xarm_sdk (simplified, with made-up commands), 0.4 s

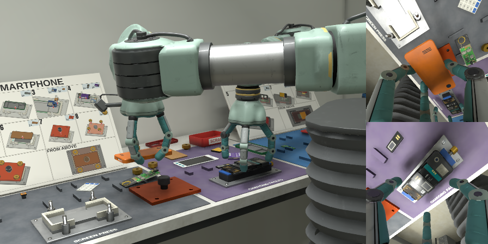R 412 -85 57, 4 1 -100, -97 22 -4, 106, tips 0 -65 147, 51 29 147, -51 29 147. L 562 130 111, 0 0 -100, 89 -45 0, 55, tips 0 47 148, 23 -20 146, -21 -20 147. Base. Camera -11 897 379, 51 -83 -20, -86 -51 -5
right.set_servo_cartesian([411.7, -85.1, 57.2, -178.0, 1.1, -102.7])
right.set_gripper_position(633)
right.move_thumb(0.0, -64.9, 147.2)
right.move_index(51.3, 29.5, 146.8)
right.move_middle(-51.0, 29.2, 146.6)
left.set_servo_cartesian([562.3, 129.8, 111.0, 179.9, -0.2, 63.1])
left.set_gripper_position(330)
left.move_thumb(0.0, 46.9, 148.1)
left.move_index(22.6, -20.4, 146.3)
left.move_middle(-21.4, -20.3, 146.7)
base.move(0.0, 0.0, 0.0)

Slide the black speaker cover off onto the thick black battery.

right.set_servo_cartesian([424.0, -75.3, 57.7, -174.4, 2.6, -81.8])
right.set_gripper_position(443)
right.move_thumb(0.0, -51.3, 146.6)
right.move_index(35.3, 20.0, 142.3)
right.move_middle(-34.6, 19.7, 141.7)
left.set_servo_cartesian([562.4, 129.7, 111.0, 179.9, -0.1, 63.1])
left.set_gripper_position(243)
left.move_thumb(0.0, 12.6, 139.1)
left.move_index(13.2, 3.3, 138.6)
left.move_middle(-12.1, 4.4, 138.8)
base.move(-0.1, 0.1, 0.0)
